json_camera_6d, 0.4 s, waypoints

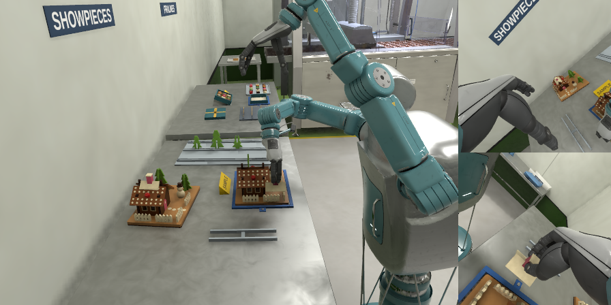R 164 88 1247, 6 93 37, -6 38 -92, 13, tips 15 33 124, 21 62 125, 4 62 125. L 100 -234 1016, 0 92 39, 100 2 -5, 96, tips 15 12 123, 21 -106 124, 4 -106 125. Base. Camera 711, -6 -92 -39
{"right": {"position": [0.164, 0.088, 1.247], "rotation": [0.996, -0.032, -0.081, -0.063, 0.377, -0.924], "gripper": 0.013, "thumb": [0.015, 0.033, 0.124], "index": [0.021, 0.062, 0.125], "middle": [0.004, 0.062, 0.125]}, "left": {"position": [0.100, -0.234, 1.016], "rotation": [0.053, -0.392, 0.918, 0.999, 0.023, -0.048], "gripper": 0.096, "thumb": [0.015, 0.012, 0.123], "index": [0.021, -0.106, 0.124], "middle": [0.004, -0.106, 0.125]}, "base": [0.000, 0.000, 0.000]}

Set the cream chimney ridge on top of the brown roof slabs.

{"right": {"position": [0.100, -0.008, 1.324], "rotation": [0.997, -0.044, -0.058, -0.037, 0.368, -0.929], "gripper": 0.001, "thumb": [0.016, 0.044, 0.121], "index": [0.020, 0.055, 0.123], "middle": [0.004, 0.057, 0.123]}, "left": {"position": [0.100, -0.234, 1.016], "rotation": [0.053, -0.392, 0.919, 0.999, 0.022, -0.048], "gripper": 0.096, "thumb": [0.015, 0.012, 0.123], "index": [0.021, -0.106, 0.124], "middle": [0.004, -0.106, 0.125]}, "base": [0.000, 0.000, 0.000]}
